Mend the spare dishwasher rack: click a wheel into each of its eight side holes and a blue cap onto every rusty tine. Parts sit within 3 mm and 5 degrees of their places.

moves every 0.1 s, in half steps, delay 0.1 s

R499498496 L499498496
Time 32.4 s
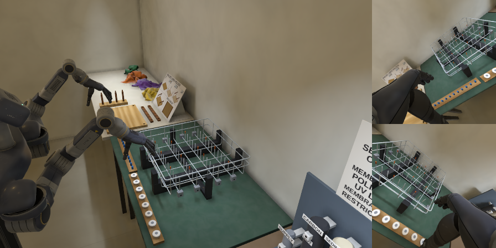C528 R448665490500600500592500540096t515488623i521606624m504606625r487607622l472604602e369666474 L382646585500600500408500460096t515512623i521394624m504394625r487393622l472396602e302647563

R500498497
R504494499501500499500
R508488500504498496500e511502500
R513482502504496493500e520508501
R520476504505494490500e528508501
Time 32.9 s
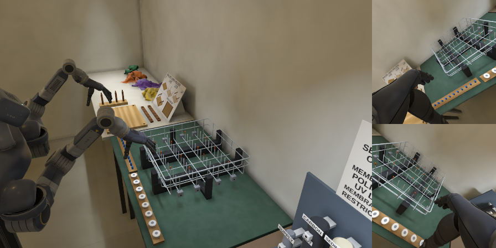C528 R449664491501600501591498541096t515488623i521606624m504606625r487607622l472604602e370665474 L382646585500600500408500460096t515512623i521394624m504394625r487393622l472396602e302646563

R527468505508492488500e537504501
R530462505508490485500e541506500
R532456505508488482500e548506499
R535452505508486479500e554510496
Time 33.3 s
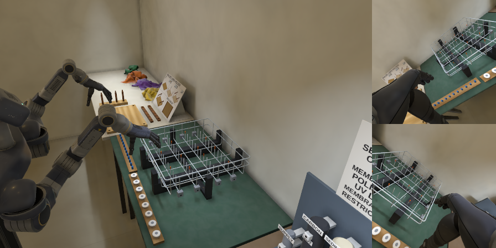C528 R455657492511599506588488546096t515488623i521606624m504606625r487607622l472604602e378667475 L382646585500600500408500460096t515512623i521394624m504394625r487393622l472396602e302646563

R537448507506484478500e560508494
R539446507504482475500e564508489
R538446506502482473500e570514484
R535450505498480472500e576512479
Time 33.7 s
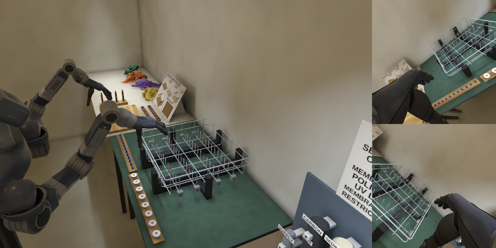C528 R466644495529595512576470557096t515488623i521606624m504606625r487607622l472604602e395669472 L382646585500600500408500460096t515512623i521394624m504394625r487393622l472396602e302646563

R535454505495476472500e580512472
R534462507492474471500e580512466
R532472505488474473500e584514458
R531484504482474475500e584514449
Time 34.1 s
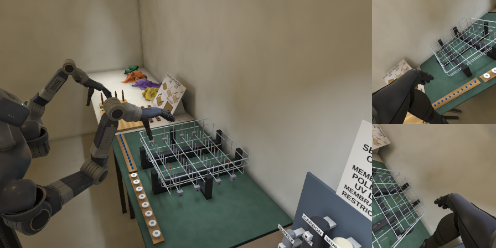C528 R473636497545588514560459569096t515488623i521606624m504606625r487607622l472604602e409671467 L382646585500600500408500460096t515512623i521394624m504394625r487393622l472396602e302646563

R531498501478472477500e586510439
R531514498477470481500e580512433
R531530493474470486500e576514423
R533546486471472492500e571512418
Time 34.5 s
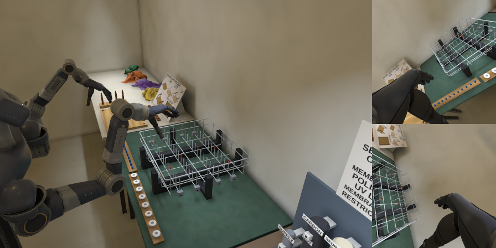C528 R481635498557581510536464586096t515488623i521606624m504606625r487607622l472604602e427673454 L382646585500600500408500460096t515512623i521394624m504394625r487393622l472396602e302647563

R535562479470472498500e564510413
R534576469472472505500e557512406
R533586456471474510500e549510403
R532594443473476515500e540508399
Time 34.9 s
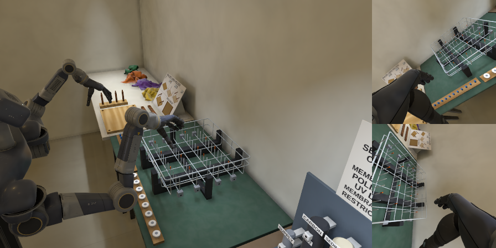C528 R490651492557582502513489598096t515488623i521606624m504606625r487607622l472604602e444676428 L382646585500600500408500460096t515512623i521394624m504394625r487393622l472396602e302647563

R528600433477476522500e532508396
R522602424479480528500e523506396
R516600417482484531500e515504399
R509594410488486534500e505508403
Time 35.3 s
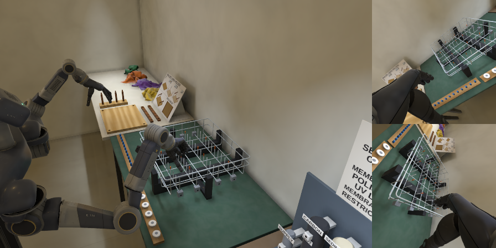C528 R495671479545589495499506600096t515488623i521606624m504606625r487607622l472604602e448678411 L382646585500600500408500460096t515512623i521394624m504394625r487393622l472396602e302647563

R502588405495488535500e499504402
R496582405499492537500e492504406
R489574406502496537500e486502412
R485566410506498536500e482504419
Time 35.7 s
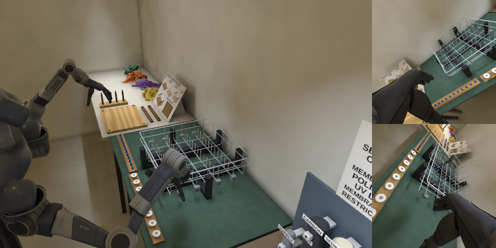C528 R495692459521598492488510599096t515488623i521606624m504606625r487607622l472604602e448679389 L382646585500600500408500460096t515512623i521394624m504394625r487393622l472396602e302647563

R483556415509502533500e478504427
R482548419510504531500e475502433 L499498499
R481540424513506529500e475498438
R481534433515506527500e473502448
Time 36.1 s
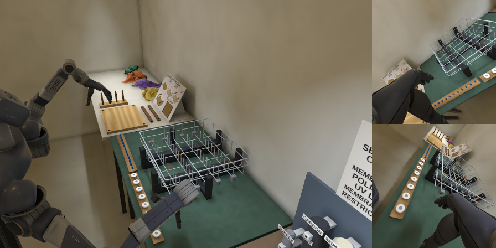C528 R490705440495600498487501599096t515488623i521606624m504606625r487607622l472604602e443680371 L382646585500600500408500460096t515512623i521394624m504394625r487393622l472396602e302647563

R482528440513508523500e475502455
R482524446513508520500e476502460
R483518453514508517500e479502465
R487512460511508515500e480500472
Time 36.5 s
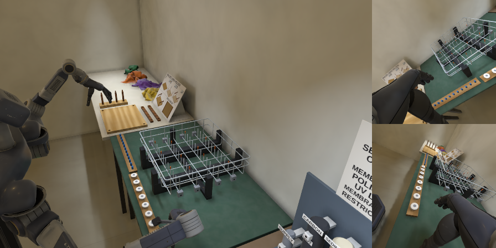C528 R486712427478597510493488599096t515488623i521606624m504606625r487607622l472604602e436681360 L382646585500600500408500460096t515512623i521394624m504394625r487393622l472396602e302647563

R490508469510506510500e484500480
R491508476507506507500e488500484
R492506483505504506500e492500488
R496502490503502503500
